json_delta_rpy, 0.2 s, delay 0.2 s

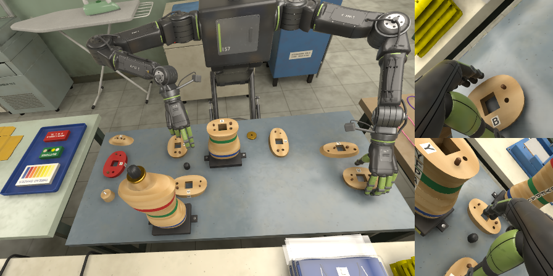R 419 -224 140, 0 -1 -100, 97 26 -1, 96, tips 16 -13 123, 24 106 124, 6 107 125, -10 40 66, -21 39 60. L 585 388 24, 0 -1 -100, -99 11 0, 96, tips 15 10 124, 21 -104 125, 4 -104 125, -13 -104 122, -28 -103 103. Base. Camera 917 -83 738, -62 -8 -78, 1 99 -11

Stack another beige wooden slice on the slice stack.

{"left": {"position": {"x": -0.4, "y": 0.4, "z": 0.6}}}
